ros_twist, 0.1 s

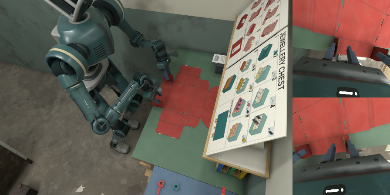R 407 -47 68, 34 17 -92, -2 -98 -19, 38. L 412 132 66, 32 -19 -93, -2 -98 19, 37. Base. Camera 676 -691 1041, -28 52 -81, 93 34 -11

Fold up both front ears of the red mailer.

right_twist: {linear: {x: -0.003, y: 0.080, z: -0.025}, angular: {x: 0.21, y: 0.02, z: 0.01}}
right_gripper: {position: 0.032}
left_twist: {linear: {x: 0.002, y: -0.077, z: -0.033}, angular: {x: -0.29, y: 0.00, z: -0.02}}
left_gripper: {position: 0.032}
cmd_vel: {linear: {x: 0.000, y: 0.000}, angular: {z: 0.00}}
